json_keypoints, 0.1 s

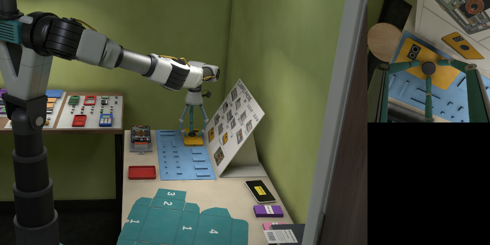R 665 -272 829, 0 0 -100, -77 -64 0, 48, tips 0 -30 200, 26 15 200, -26 15 200. Base. Camera -912 -1261 1677, 77 50 -39, 56 -82 4
{"arm": {"points": [665.3, -271.8, 949.0, 691.4, -250.6, 828.9, 639.4, -293.8, 829.0], "thumb": [0.0, -30.3, 199.8], "index": [26.0, 14.9, 199.7], "middle": [-26.4, 15.0, 199.6]}, "base": [0.0, 0.0, 0.000]}

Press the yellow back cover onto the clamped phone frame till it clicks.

{"arm": {"points": [665.3, -272.0, 949.1, 684.0, -256.9, 829.1, 646.9, -287.7, 829.1], "thumb": [0.0, -18.3, 199.8], "index": [16.0, 8.9, 199.7], "middle": [-16.4, 9.0, 199.6]}, "base": [-0.2, 0.0, 0.000]}
